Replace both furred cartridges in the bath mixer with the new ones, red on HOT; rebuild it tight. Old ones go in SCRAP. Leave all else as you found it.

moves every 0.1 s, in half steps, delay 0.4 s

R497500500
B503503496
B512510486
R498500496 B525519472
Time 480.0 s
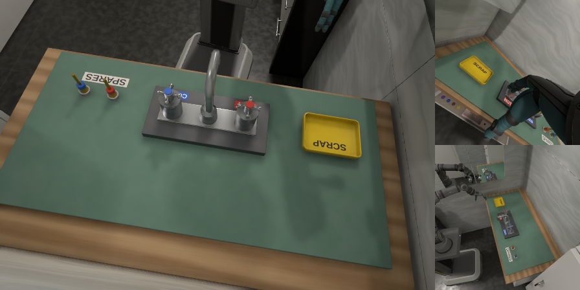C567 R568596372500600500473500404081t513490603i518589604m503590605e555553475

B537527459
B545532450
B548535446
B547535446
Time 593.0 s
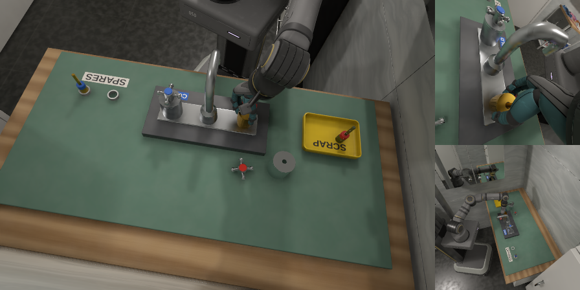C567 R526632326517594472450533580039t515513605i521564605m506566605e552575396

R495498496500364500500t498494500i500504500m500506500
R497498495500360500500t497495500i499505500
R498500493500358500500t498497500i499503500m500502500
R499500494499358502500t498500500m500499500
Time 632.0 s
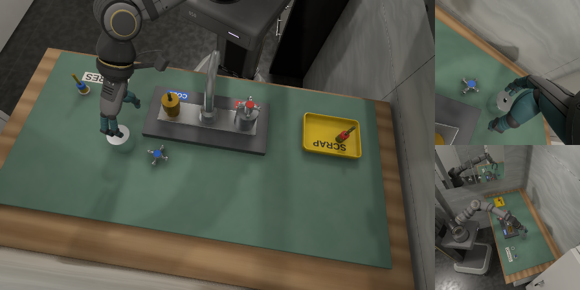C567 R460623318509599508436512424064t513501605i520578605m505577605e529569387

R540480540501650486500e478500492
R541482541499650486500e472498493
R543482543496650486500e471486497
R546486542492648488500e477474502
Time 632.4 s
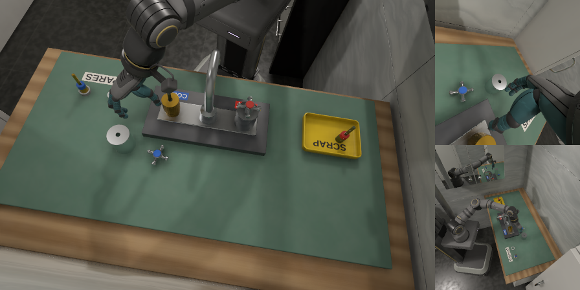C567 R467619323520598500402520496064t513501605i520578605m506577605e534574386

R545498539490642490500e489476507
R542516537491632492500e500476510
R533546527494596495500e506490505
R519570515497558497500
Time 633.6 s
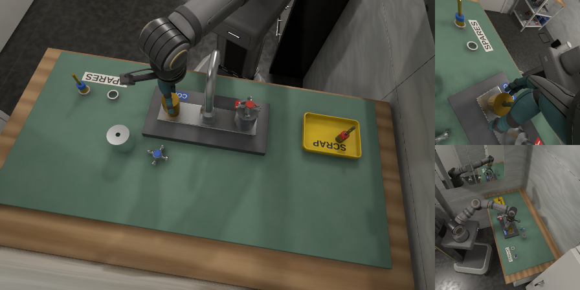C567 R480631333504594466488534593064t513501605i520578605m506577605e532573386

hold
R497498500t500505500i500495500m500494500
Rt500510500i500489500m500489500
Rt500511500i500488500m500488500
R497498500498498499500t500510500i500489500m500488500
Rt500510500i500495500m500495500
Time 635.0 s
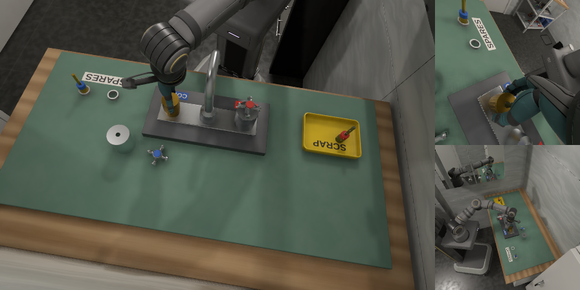C567 R480632333506594467483534592039t513513605i520565605m505565605e533573386

R495498493498348499500
R497498495500348500500t499516497i499490499m500489498
R498498493500346500500t499518496i499489498m500488497
R499498494498346499500t499519496e464426535
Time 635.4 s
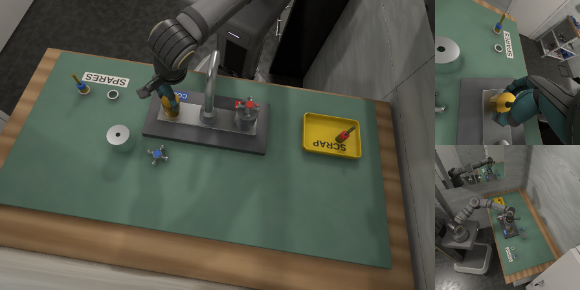C567 R480632333524594476433534566039t514514604i520565605m505565605e537569390

R502498494498346499500i499488498
R504498495500348497500i499489498
R504498495501348498500
R505498497501348498500e437470511
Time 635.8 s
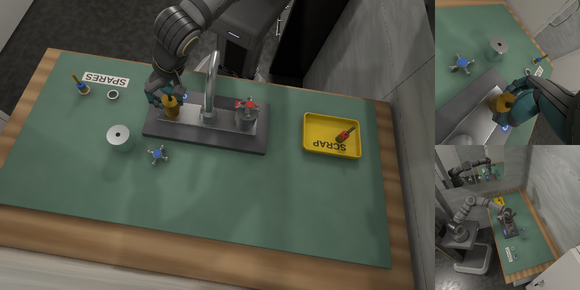C567 R479632333534594503406534493039t514513604i520564605m505565605e536560395

R506498499500346497500e456492497
R507498501500346497500e474514481
R506498502500346497500e481526472
R505498504501346498500e484536466
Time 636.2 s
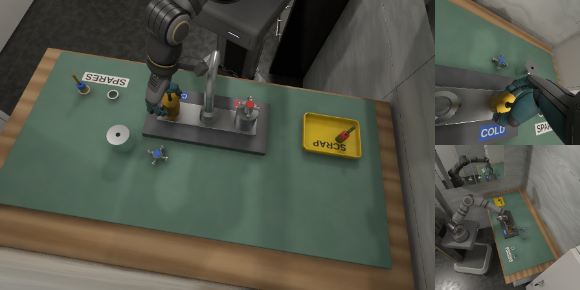C567 R480632333520594528444534424039t513513604i520564605m505565605e526550399

R505498504501346498500e486542463
R503498505500346500500e485542465
R502498507500346500500e487542466
R501498508502346501500
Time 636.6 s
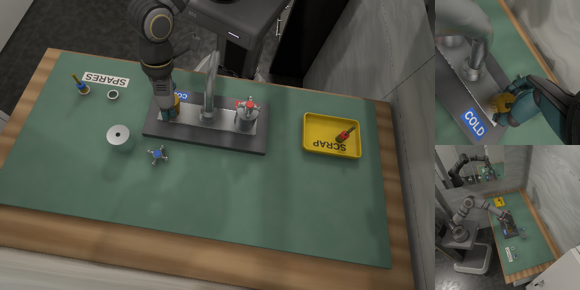C567 R480632333492594533521534408038t513513604i520564605m505565605e522553396

R501498508502346501500e491540472
R498498509502346501500
R497498507502350501500
R495498506502374501500
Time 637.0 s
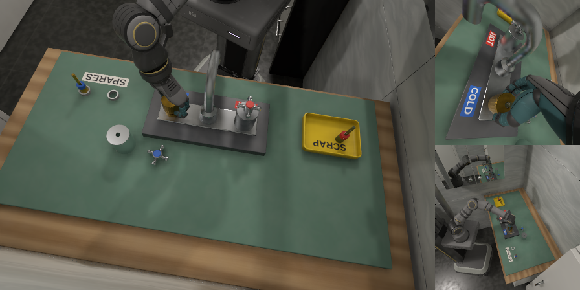C567 R480632333470594515584533457038t513513604i521564605m505565605e520559391

R496498505502400501500e496502499
R495500506502420501500e473478511
R497498503500442503500e462466518
R497496500499464502500
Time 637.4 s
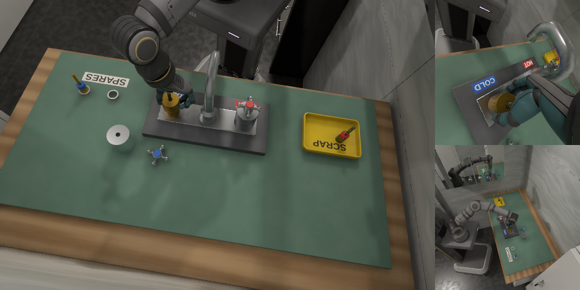C567 R480632333469594487588534534038t513513604i521564605m505565605e519563388

hold
hold
hold
hold
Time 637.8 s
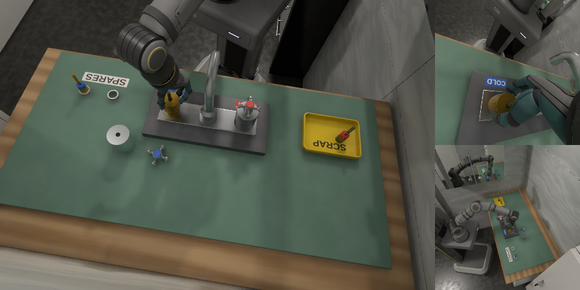C567 R480632333478594476565533569038t513513604i520564605m505564605e514560390

R498498499499506502500t499514498i499493499m501492498
R500498500499518502500t500504500i500498500m500498500
R501498498499548502500t500499500i500501500m500501500e522512492
R503498497499580502500t500499500i500501500e533520488
R502498494499612502500t501498500i500502500m500501500
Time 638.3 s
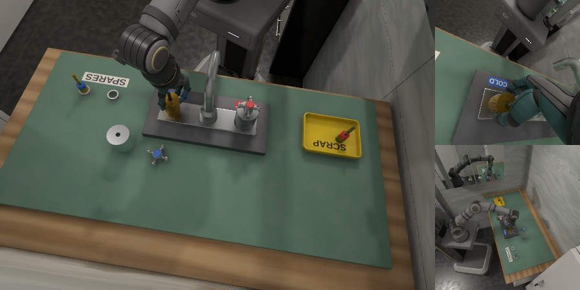C567 R480632333479594475562533571038t513513604i521564605m505565605e513560390

R501498493499634502500t501498500i500502500m500502500
R498498493500646500500t501496500i499505500m500505500
R498498493500652500500
R498498493500652500500t500498500
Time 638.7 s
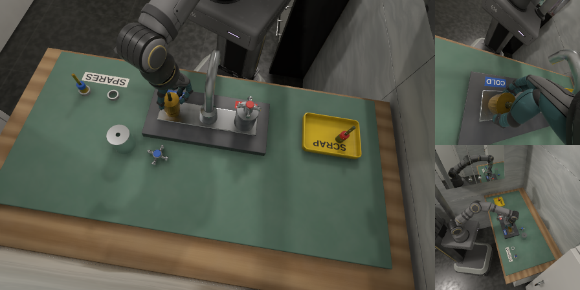C567 R480632333472594482579534551043t512511604i521566605m505566605e517562389

R497498495500652500500
R494498495498652499500
R493500497498652499500
R491500498498654499500
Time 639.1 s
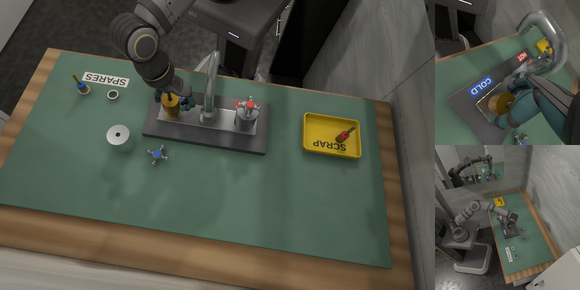C567 R480632333466594509591535478051t513507604i520570605m505571605e521560390

R491500498500654500500e555506511
R490498500500652500500e558518508
R492498501500652500500
R492498504500652500500
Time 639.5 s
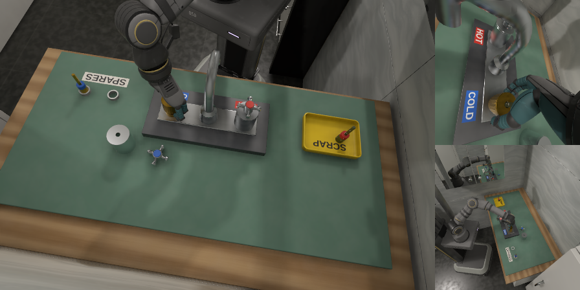C567 R480632333484594531542535416051t513507604i520571605m505571605e528559392

R493498505499654502500
R493498505499652502500
R495500506499654502500
R497500507500654500500e512536489
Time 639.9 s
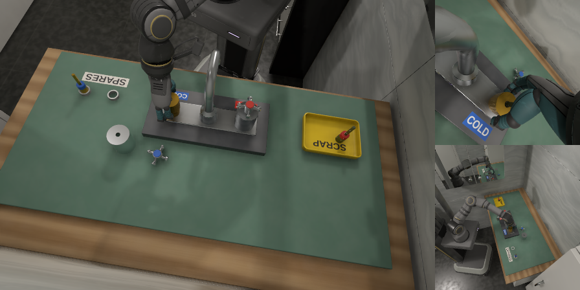C567 R480632333514594532464535414051t513507604i520571605m505571605e538563393

R498500509500654500500e496524486
R498498509500654500500e481512485
R499500507502654501500e470506483
R501500506502654501500
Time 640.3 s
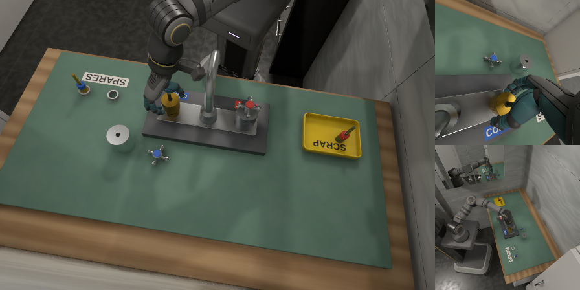C567 R480632333533594511411535471051t513507604i520571605m505571605e544573391

R503498505502652501500e455502479
R503498505502640501500
R503498505500624500500e456490487
R500498503500584500500
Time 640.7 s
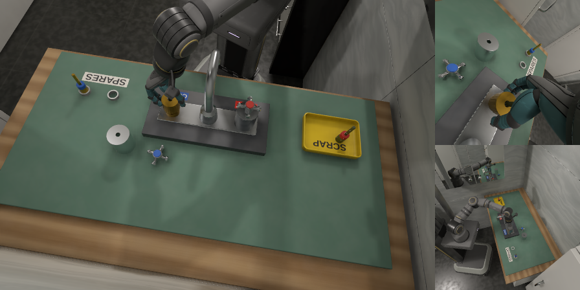C567 R480632333530594482420535549051t513507604i520571605m505571605e540574389

R499498502500546500500
hold
hold
R499500502
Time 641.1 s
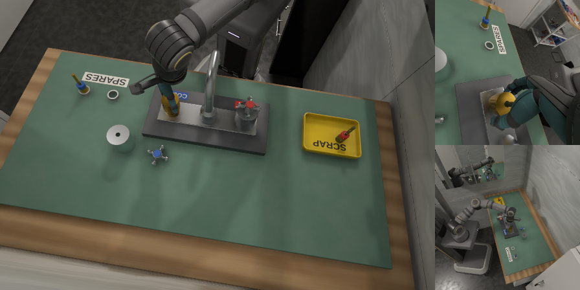C567 R480632333509594467477534591051t513507604i520571605m505571605e533574386

hold
R499500502500498500500t500506500i500494500m500495500
R500500500500496500500t500512500i500489500m500489500
R500502500500492500500t500505500i500495500m500494500
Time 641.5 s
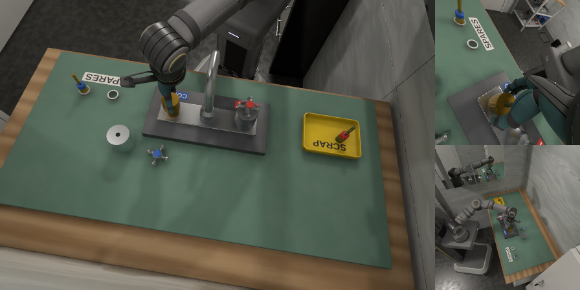C567 R480632333504594466489534593051t513507604i520571605m505571605e532574386

R499502502500492500500t500506500m500499500
R497500500500472500500t501513498i499495499m500497498
R496500499500442500500t501521496i499491499m500493498
R494500498498404499500e522476518
R493500497498376499500t500521495i499488498m500490498
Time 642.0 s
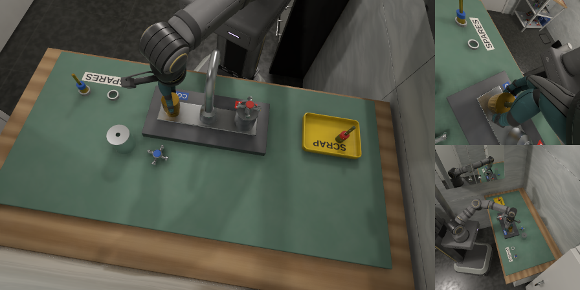C567 R480632333505594467486534593042t513512605i520566605m505566605e533574386

R493500497498358499500
R494500495498350499500t500520496
R495500493498348499500
R498500493498348499500
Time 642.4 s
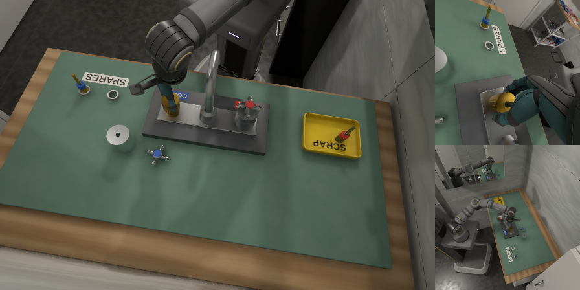C567 R480632333519594472448534578039t514514604i520566605m504566605e535571388

R499500492498348499500
R501500493498346499500e455428536
R502500494498346499500
R504500495498346499500
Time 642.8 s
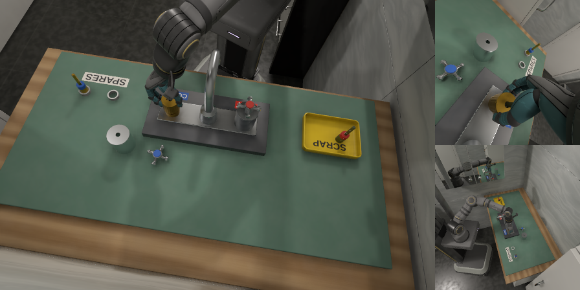C567 R480632333534594496407534513039t513514604i520565605m504566605e538563393

R505500497500348500500e436460515
R507498498501348498500e452484499
R507500498501346498500e469506485
R507500501501346498500e477522474
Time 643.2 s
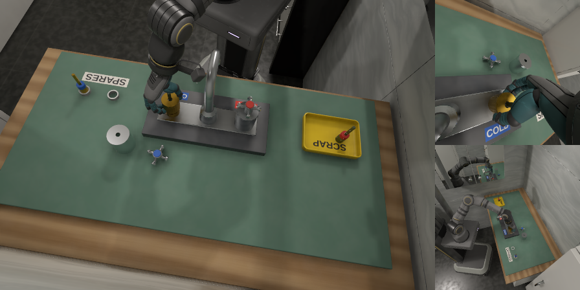C567 R480632333525594523430534437039t513514604i520565605m504566605e530552399

R506500502501346498500e481530469
R507500503501346498500e481536466
R506500505501346498500e483540463
R505500507501346498500e489546463
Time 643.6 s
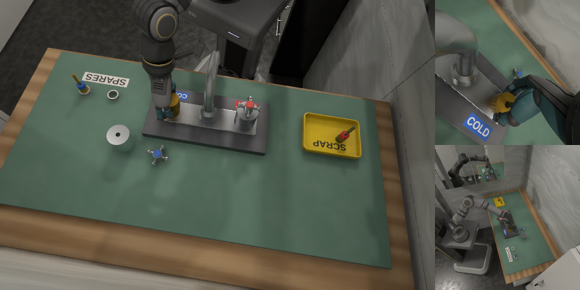C567 R480632333495594534511534407039t513514604i520565605m504566605e523551398

R502500507502346501500e491544467
R502500507502346501500e493544471
R501500508502346501500
R498500509502346501500
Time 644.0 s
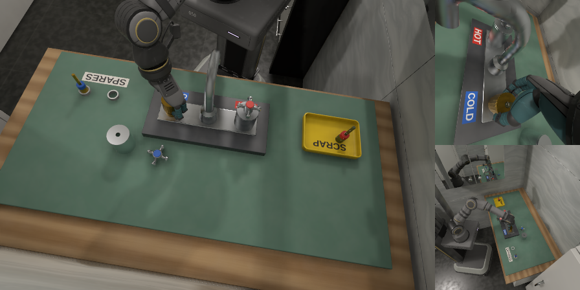C567 R480632333474594521572534440039t512514605i520565605m504566605e521557393

R497498507500360500500
R498498506500386500500
R496500505500410500500e491492505
R496500505500432503500e469470516
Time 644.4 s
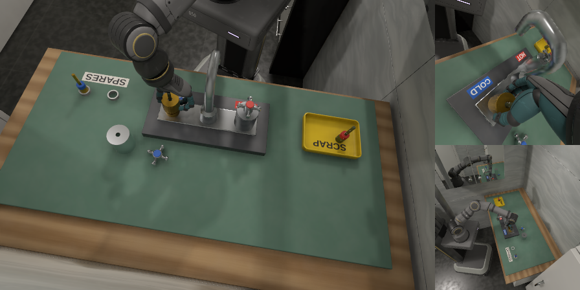C567 R480632333467594494593534516039t513514605i520565605m504565605e519562389

R497498503499456502500
hold
hold
R500498500499498502500
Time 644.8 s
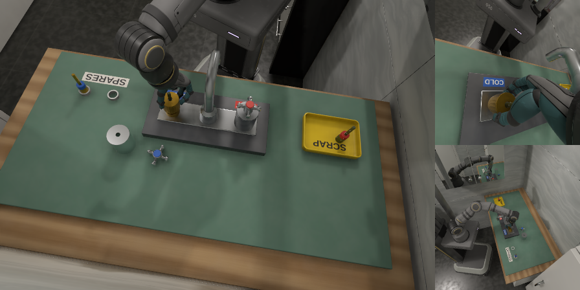C567 R480632333476594477569533565039t513513605i520564605m504565605e517562389

hold
hold
R500498500499506502500t500519496i498491499m501492498
R500500500499516502500t500509499i499496500m501496500
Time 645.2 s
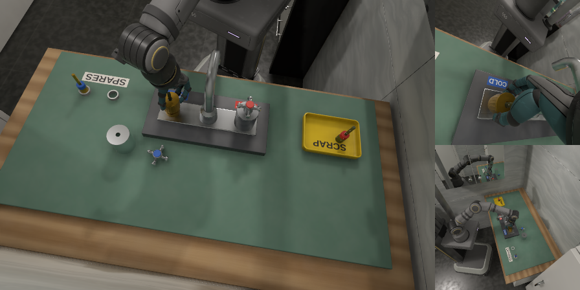C567 R480632333478594475562533571039t513513605i520564605m504565605e514560390

R500500500499546502500t500499500i500500499m499500500e517510495
R501500498499580502500t500499500i500501500m499501500e529518490
R501500496499612502500t501499500i500501500m499502500
R501498493499634502500t501499500i500502500m500503500
R499498494500646500500t501497500i500504500m500504500
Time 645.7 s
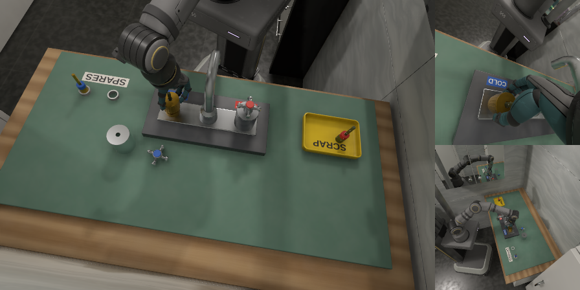C567 R480632333476594477568533566041t512512605i520565605m505565605e515560390

R499498492500652500500i500504500m501504500
R498498493500652500500
R495498493500652500500
R494498495498652499500
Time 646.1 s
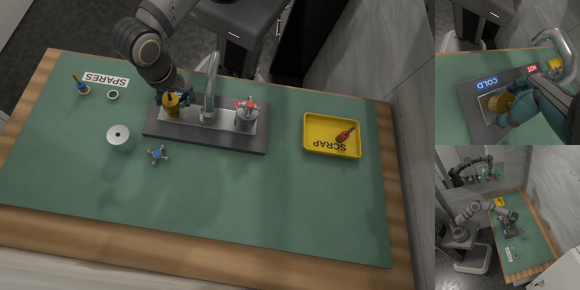C567 R480632333466594501594534498047t513509605i520569605m504569605e519561389

R493498497498652499500
R493498497500654500500
R491500498500654500500e557506513
R492500501500652500500
